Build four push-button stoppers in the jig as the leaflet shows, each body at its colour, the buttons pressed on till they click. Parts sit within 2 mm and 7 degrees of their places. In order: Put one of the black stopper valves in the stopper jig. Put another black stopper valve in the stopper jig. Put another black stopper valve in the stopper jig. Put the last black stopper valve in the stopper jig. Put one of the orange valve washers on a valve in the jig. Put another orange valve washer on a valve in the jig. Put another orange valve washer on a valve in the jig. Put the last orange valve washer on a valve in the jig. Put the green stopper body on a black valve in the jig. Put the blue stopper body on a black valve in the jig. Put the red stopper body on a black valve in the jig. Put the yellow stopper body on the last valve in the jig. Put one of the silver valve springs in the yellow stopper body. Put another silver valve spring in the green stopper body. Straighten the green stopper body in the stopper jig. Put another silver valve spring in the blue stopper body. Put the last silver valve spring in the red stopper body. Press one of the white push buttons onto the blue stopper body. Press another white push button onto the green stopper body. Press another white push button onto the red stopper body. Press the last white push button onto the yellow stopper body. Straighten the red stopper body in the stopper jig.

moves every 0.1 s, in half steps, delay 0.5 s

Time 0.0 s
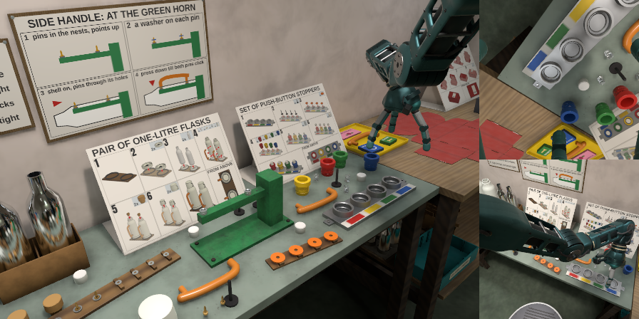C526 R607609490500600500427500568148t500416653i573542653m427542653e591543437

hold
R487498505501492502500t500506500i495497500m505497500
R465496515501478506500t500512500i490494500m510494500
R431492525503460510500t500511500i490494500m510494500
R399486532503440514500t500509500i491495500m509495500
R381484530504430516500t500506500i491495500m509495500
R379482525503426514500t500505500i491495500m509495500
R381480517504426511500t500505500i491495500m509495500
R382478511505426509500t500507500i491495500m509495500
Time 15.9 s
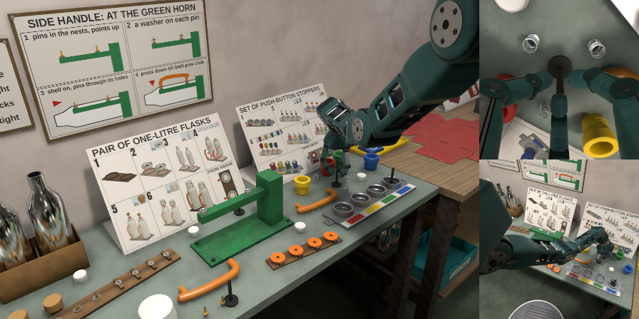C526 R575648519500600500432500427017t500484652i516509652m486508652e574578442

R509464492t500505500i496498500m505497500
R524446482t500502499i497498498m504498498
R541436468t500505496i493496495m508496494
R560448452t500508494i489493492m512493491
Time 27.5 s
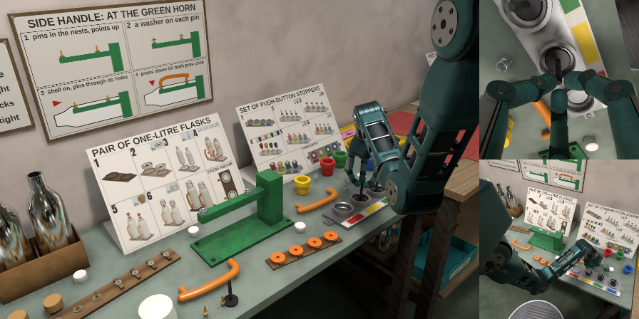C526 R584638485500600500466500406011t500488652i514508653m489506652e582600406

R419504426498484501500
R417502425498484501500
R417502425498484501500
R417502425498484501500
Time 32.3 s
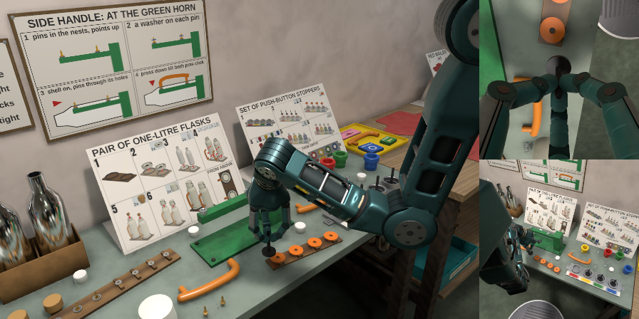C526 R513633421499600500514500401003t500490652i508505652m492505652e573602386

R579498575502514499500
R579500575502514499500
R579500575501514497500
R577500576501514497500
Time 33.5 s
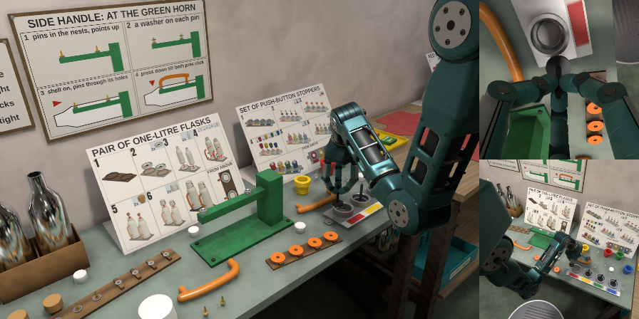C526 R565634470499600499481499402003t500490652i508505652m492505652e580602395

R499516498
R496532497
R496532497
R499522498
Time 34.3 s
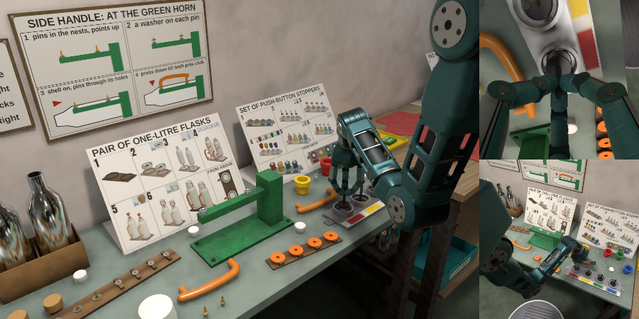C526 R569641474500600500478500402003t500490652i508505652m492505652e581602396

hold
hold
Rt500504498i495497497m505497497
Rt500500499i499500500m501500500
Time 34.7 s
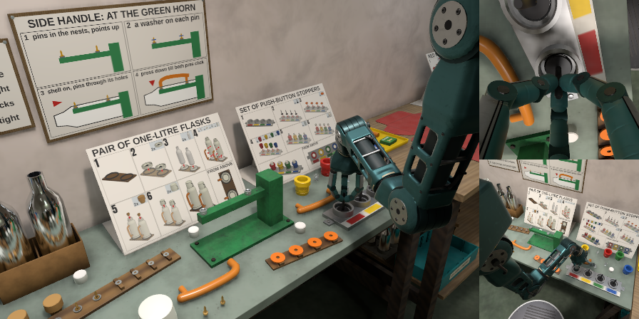C526 R569645474500600500478500402003t500490652i508505652m492505652e581602395

Rt500499500i501500500m499500500
R500496500t500499500i501501500m499501500
R499482498t500498500i502501500m498501500
R493466495t500497500i502501500m498501500
R481460483t500491500i508505500m492504500
R467462470500498500500t500487501i512507500m488507500
R446480453500494500500t500483501i516509500m485509500
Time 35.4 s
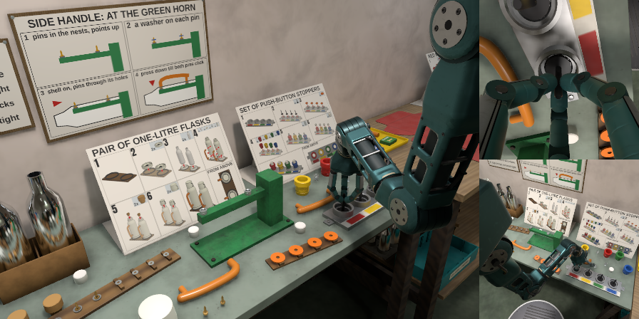C526 R569645474500600500478500402006t500488652i509505653m491505653e581602395

R428498437497492499500t500482500i517510500m484509500
R421510430497492499500t500487500i514508500m486508500
R420514428500492500500m491505500
R420516428498492501500t500497500
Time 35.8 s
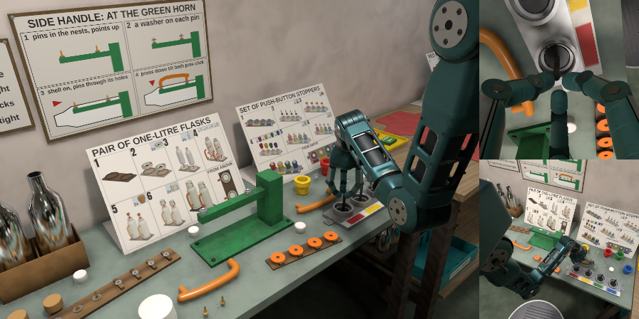C526 R566638472500600501478501402017t500482652i514508653m486508652e580602394

R421516430498494501500
R420516431498494501500
R420518431498492501500
R422520431498492501500
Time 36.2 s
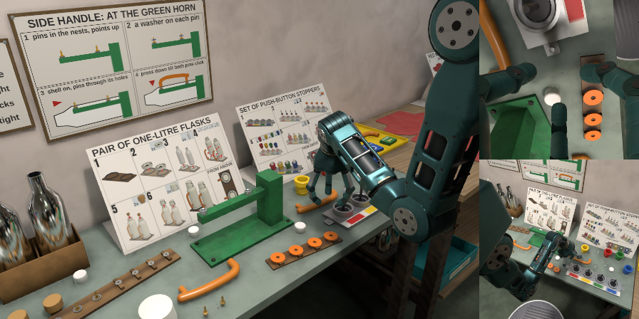C526 R550638458501600500484501401058t500462653i532519653m468518653e581602387

R427522436499492503500
R442522450
R463522468498496501500
R482512485
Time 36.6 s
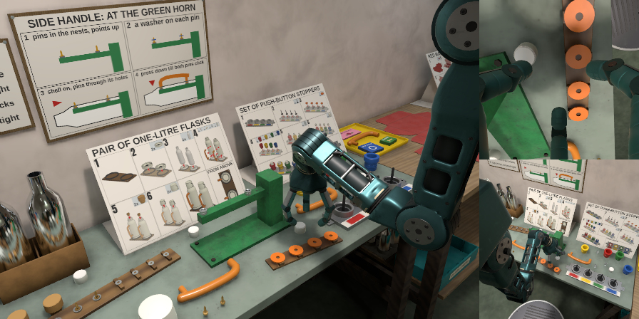C526 R533641442501600501489501401063t500460653i535520653m466520653e580602386

R495504496
hold
hold
R499522498t500503500i497498500m503498500
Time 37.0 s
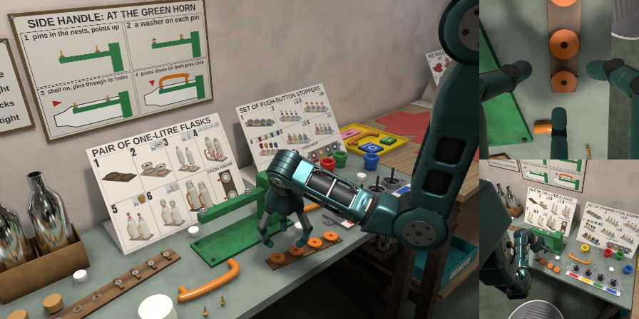C526 R519646429500600501494501400063t500460653i535520653m466520653e577602386

R499542498t500505500i495497500m505497500
R499542498t500505500
R500530500t500505500i495497500m505497500
R500516500t500505500i495497500m504497500
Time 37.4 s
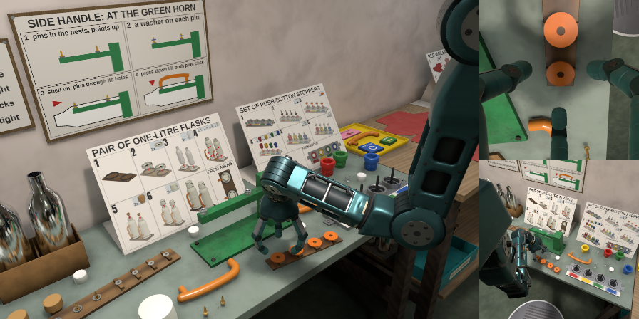C526 R517647428500600500495500400063t500460653i535520653m466520653e576602386

Rt500505500i495497500m505497500
Rt500505500i495497500m505497500
Rt500505500i495497500m505497500
Rt500505500i495497500m505497500
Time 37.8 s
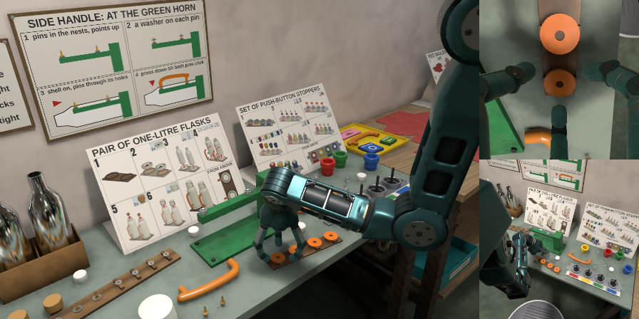C526 R517654428500600500495500400054t500465653i531518653m469518653e577602386

Rt500505500i495497500m505497500
Rt500505500i495497500m505497500
Rt500503499i496498498m504498498
Rt500503498i495497497m505497497
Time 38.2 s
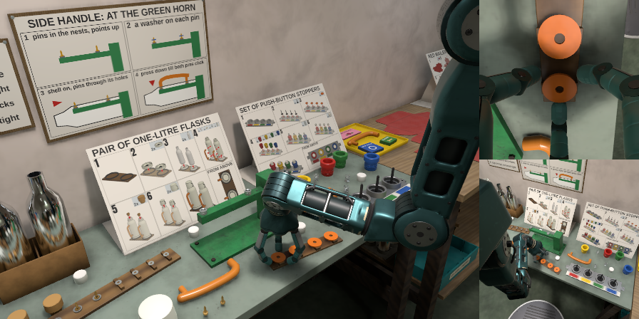C526 R517656428500600500495500400042t500471653i525514653m475514653e577602386

hold
R500498500
R502482503
R508464507500502500500
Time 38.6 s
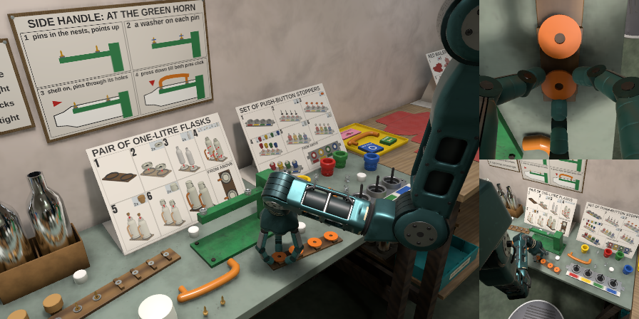C526 R517656428500600500495500400033t500475653i521512654m479512654e577602386

R523448521
R542444538500504500500
R560452553500506500500
R573466564499508498500
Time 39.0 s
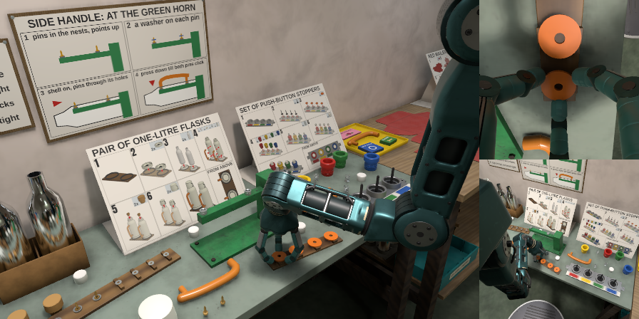C526 R518654428500600500495500400033t500475652i521512652m479512652e577602386

R578476569499508498500
R579480570500506500500
R577482571502506499500
R577482571502508499500
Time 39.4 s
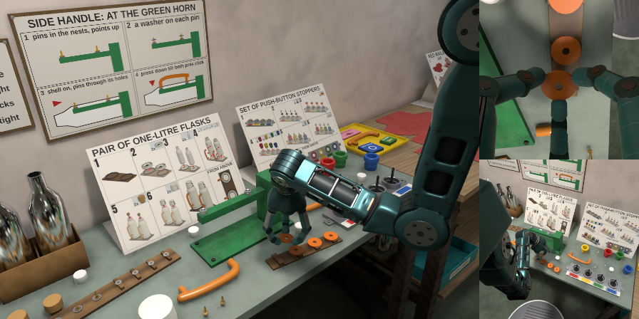C526 R524644434499600500492500400033t500475652i521512652m479512652e579602386

R577482571502508499500
R579484570502508499500
R576486570502508499500
R573492564501506497500
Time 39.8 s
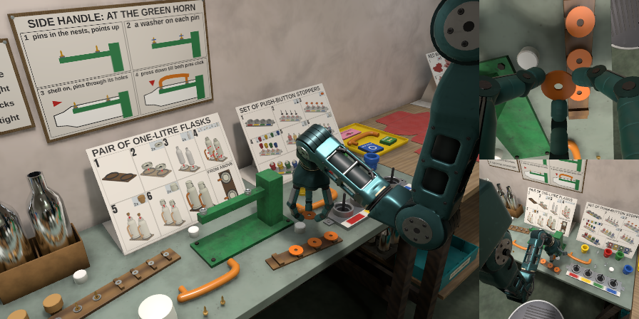C526 R541639449499600499487499401033t500475652i521512652m479512652e581603386

R555506549501504497500
R534516531502504499500
R515514514
hold
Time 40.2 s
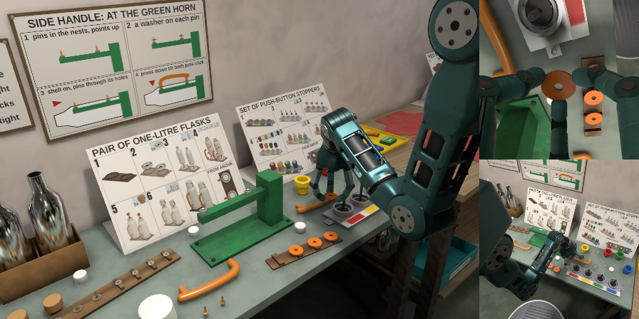C526 R558635465499600499481499402033t500475652i521512652m479512652e580602391

Ri497498499m503497499
hold
hold
R501506497i496497498m504497498
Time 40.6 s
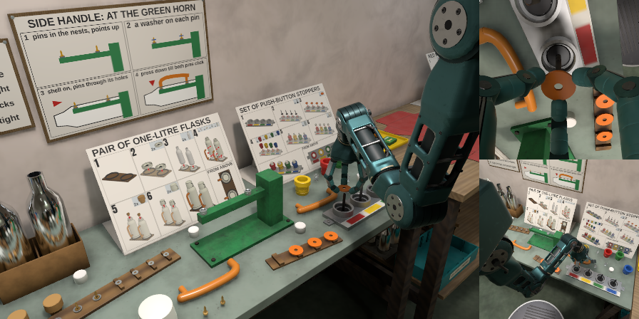C526 R569637475500600499478499403033t500475652i521512652m479512652e580601398

R501514497
R501518497
R499518498
R500520500
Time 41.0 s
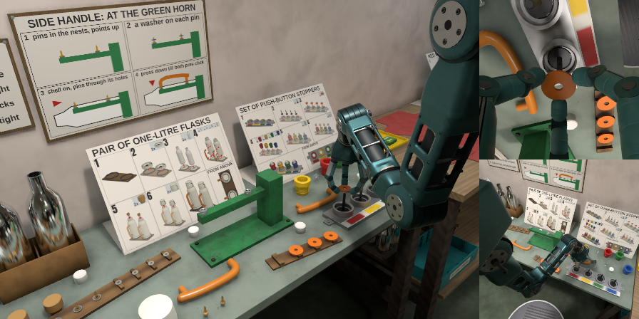C526 R569637475500600500478500403033t500475652i521512653m479512653e580601398

R500524500
R500530500
R500536500
R500532500
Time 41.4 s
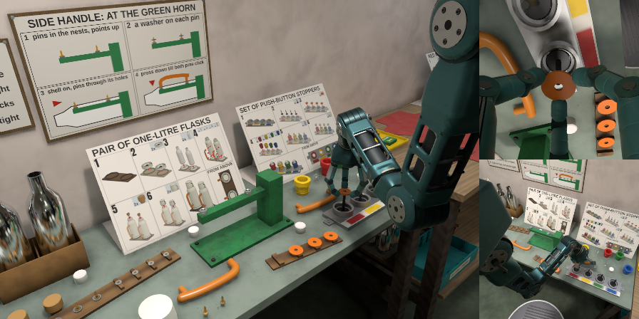C526 R569640474500600500478500403033t500475652i521512652m479512652e581602396

R500524500
R500514500
hold
hold
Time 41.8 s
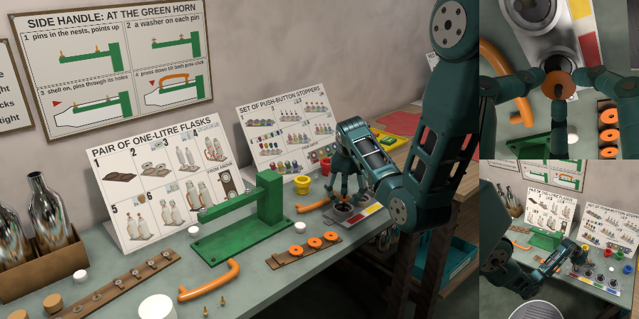C526 R569647474500600500478500403033t500475652i521512652m479512652e581602395

Ri498498499m503497499
R500500500500498500500t500501500i499499500m501499500
Rt500499500i501500500m499500500
R499496498500502500500m499501500
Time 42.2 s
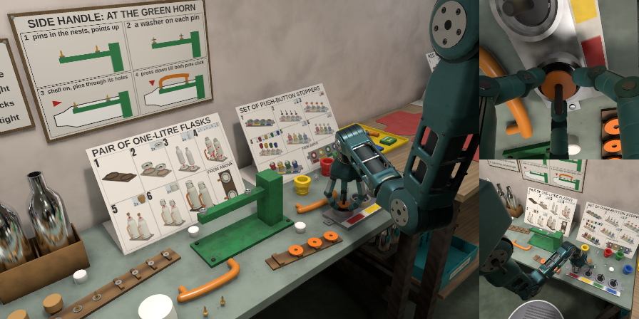C526 R569650475500600500478500403033t500475652i521512652m479512652e581602394

R497482495500502500500t500498500i502501500m498501500
R491464492t500497500i502501500m498501500
R478448478500496500500t500494500i505503500m495503500
R464444465500494500500t500489500i510506500m491505500
R451464450500494500500t500490500i510506500m490506500
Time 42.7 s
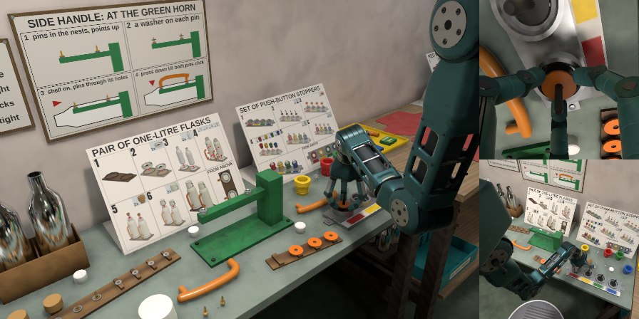C526 R569650475500600500479500402034t500475652i522512653m478513653e581602394

R440490438498494501500t500493500
R431510431497492499500
R429520430497490499500
R430522429498490501500
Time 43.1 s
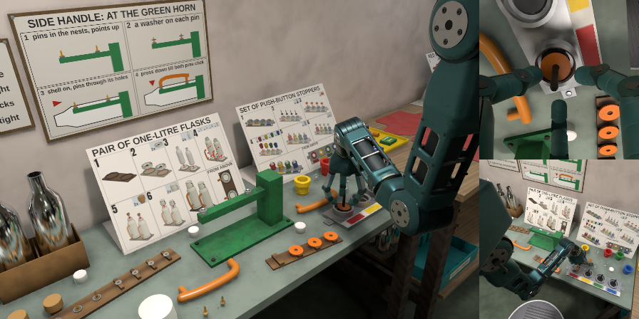C526 R567643472500600500479500402041t500471652i524514653m475514653e581602393

R430522429499492503500
R430522429499492503500
R435522433498492501500
R448516449498494501500
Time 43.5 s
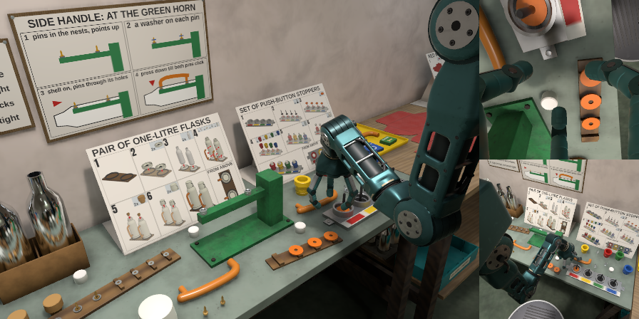C526 R554639459500600500484500401062t500461652i534519653m466520653e582603387

R464510465498496501500
R481506483
hold
R500500500500498500500
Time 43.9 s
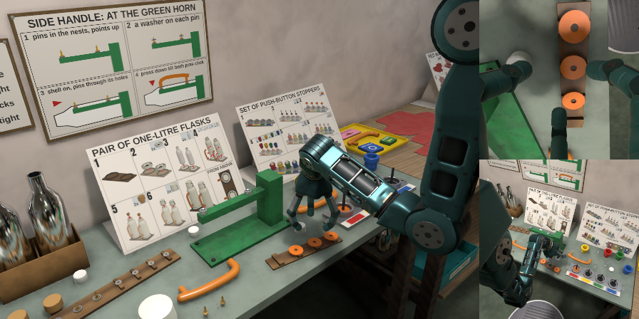C526 R537645441500600500492500400063t500460652i534520653m465520653e585603382

hold
R500504500t500503500i497498500m503498500
R499522498t500505500i495497500m505497500
R498542497t500505500
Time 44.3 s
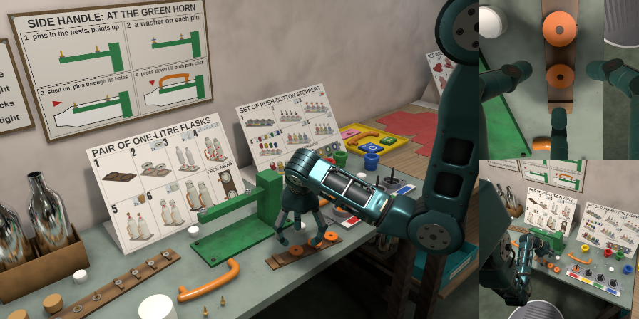C526 R530647435500600500494500400063t500460652i534520653m465520653e584603383

R499542498t500505500i495497500m505497500
R500530500t500505500i495497500m505497500
R500516500t500505500i495497500m505497500
Rt500505500i495497500m505497500
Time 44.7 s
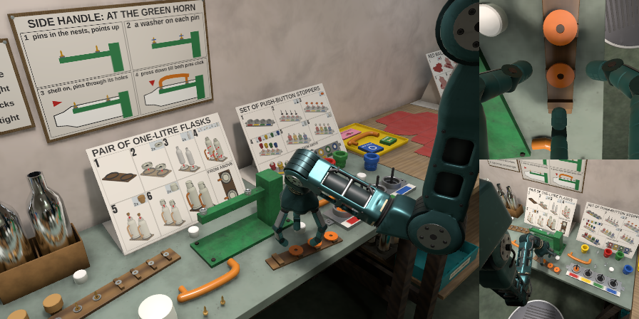C526 R530648435500600500495500400060t500462652i533519653m467519653e584603383

Rt500505500i495497500m505497500
Rt500505500i495497500m505497500
Rt500505500i495497500m505497500
Rt500502500i498499500m502499500
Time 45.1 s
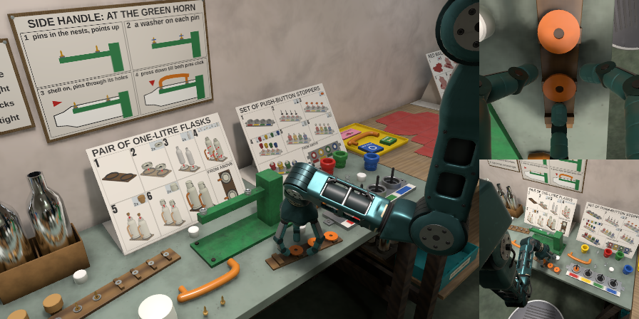C526 R530656434500600500495500400046t500469652i527515653m473516653e585603382

Rt500503499i495497498m505497498
Rm505497497
hold
hold
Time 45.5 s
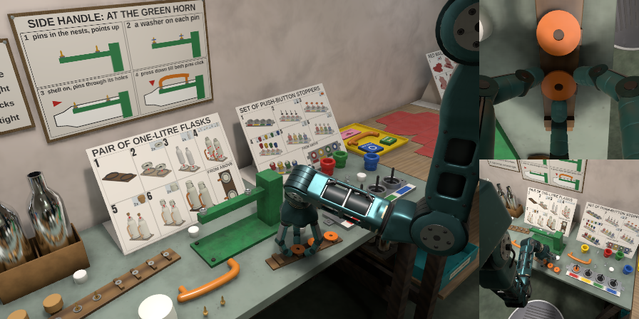C526 R530656434500600500495500400034t500475653i521512653m478513653e585603382

R501482502
R506464506500502500500
R521450520500504500500
R538442536500506500500
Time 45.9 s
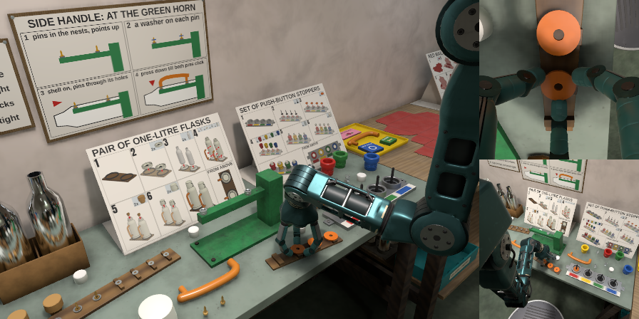C526 R530656434500600500495500400033t500475653i521512653m479512653e585603382

R554448550500508500500
R565460562500510500500
R570470566500510500500
R572474567499512498500
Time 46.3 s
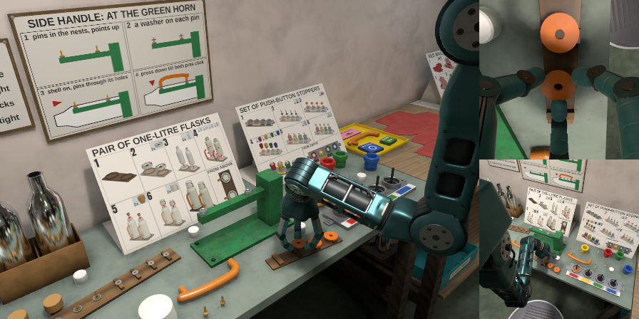C526 R531651435500600500494500400033t500475653i521512653m479512652e585603382

R572474567501512497500
R571474568502512499500
R572476567502510499500t500504498i497498498m503497499
R572478567502510499500
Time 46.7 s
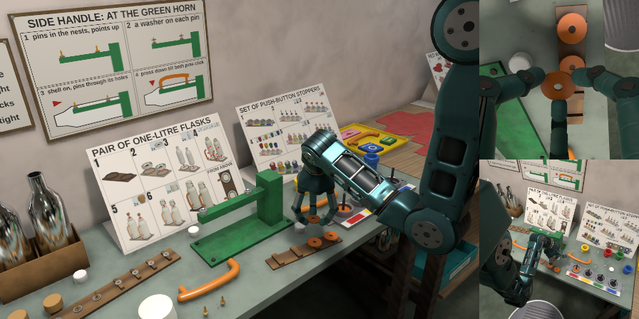C526 R544640447499600500487500401032t500475653i520512653m479512652e584603383

R573486569502512499500
R573494569501512497500
R571504568499512498500
R566514564500510500500
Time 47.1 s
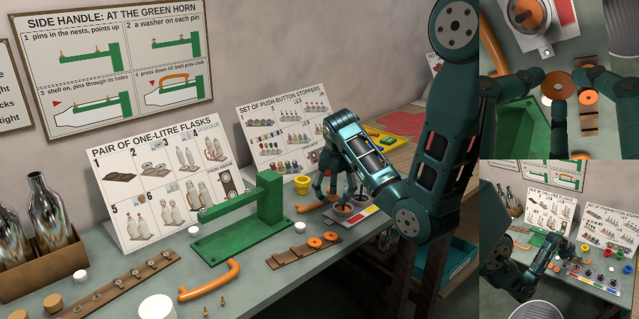C526 R561634464499600500478499403032t500475653i520512652m479512652e581602391

R549520546502508499500
R531522526
R513516511502502499500
hold
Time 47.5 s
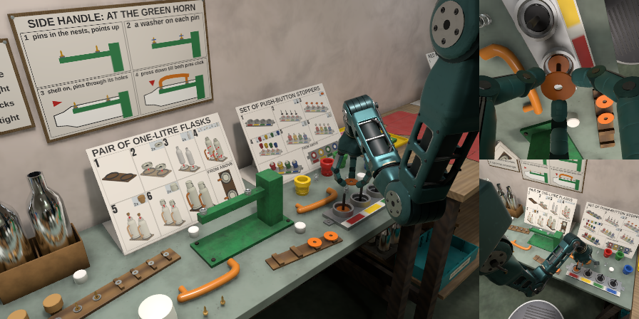C526 R578633479500600499469499405032t500475652i520512652m478512653e581600403

Ri497498499m504496498
Rm504496498
R500502500m504496499
R502506499m503497499
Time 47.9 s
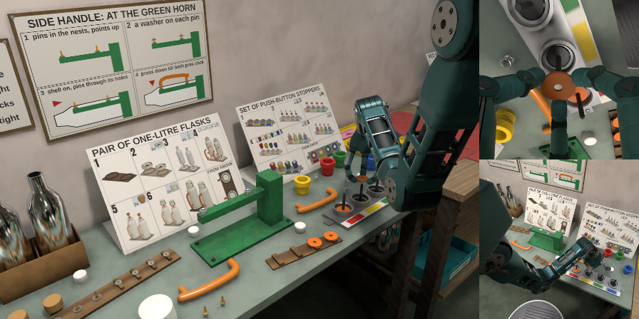C526 R585637487500600499465499406032t500475652i520512652m478512653e583599408

R501512497i497498499m503496499
R501518497m504496498
R502520499m504496498
R500520500m504496498
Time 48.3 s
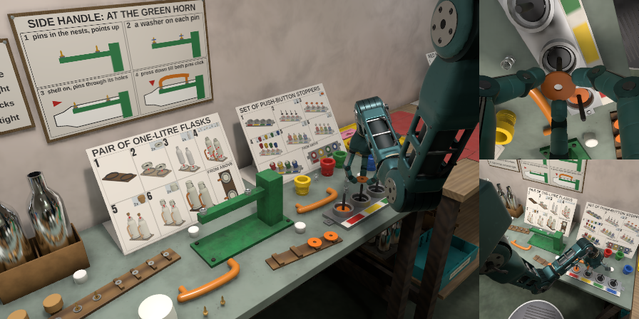C526 R585637487500600500465500406032t500475652i520512652m479512652e583599407

R500524500m503496498
R500530500i497498499m503496499
R500534500m503496499
R500532500m503496499
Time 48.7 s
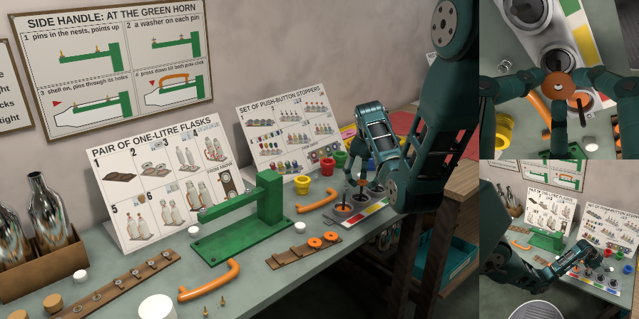C526 R585641486500600500465500406032t500475652i520512652m479512653e583599406

R500526500m504496498
R500514500m504496498
Ri498498499m504496498
Ri497498499m503496498
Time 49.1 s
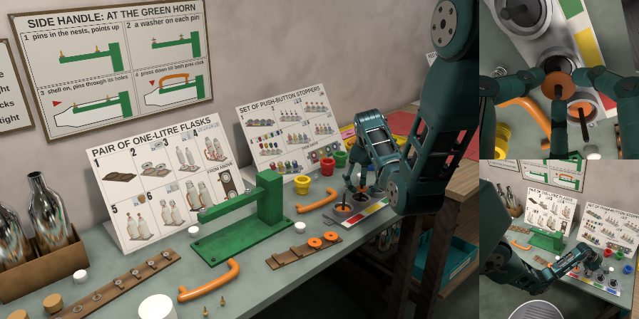C526 R585647486500600500465500406033t500475652i520512652m478512653e583600405

Rm503496498
Rt500503499i498498499m503497499
Rt500501500i499499500m501499500
Rt500499500i501500500m499500500
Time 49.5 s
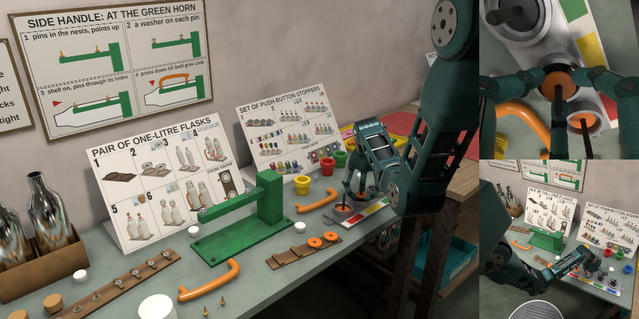C526 R585650486500600500465500406032t500475652i521512652m479512653e583600405

Rt500498500i501501500
R497496499t500498500i502501500m498501500
R492480498t500497500i503502500m498501500
R482462492500498500500t500495500i506503500m494503500
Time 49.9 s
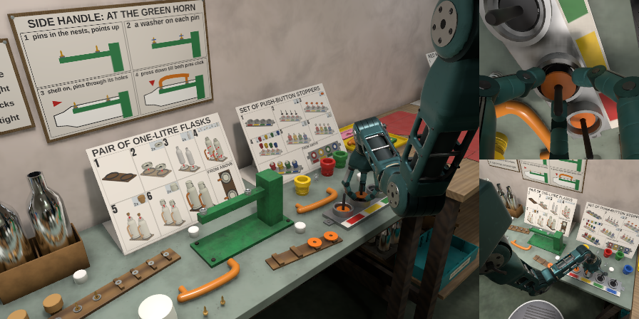C526 R585650486500600500465500406033t500475652i521512652m478513653e583600404

R457452481500494500500t500489500i510506500m490506500
R433452467500490500500t500490500i510506500m490506500
R418472452500488500500
R412496442500486500500
